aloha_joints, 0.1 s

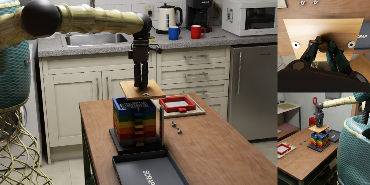R joints 113 40 68 106 106 79 -119, 719 -129 269, -1 0 -100, 0 -100 0, 29. Torso joints 680. Base. Camera 900 -1758 771, -11 94 -32, 99 11 -2
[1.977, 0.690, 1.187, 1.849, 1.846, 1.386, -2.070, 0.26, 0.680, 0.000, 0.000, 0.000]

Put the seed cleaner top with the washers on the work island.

[1.959, 0.666, 1.183, 1.768, 1.849, 1.386, -2.100, 0.00, 0.680, 0.000, 0.000, 0.000]
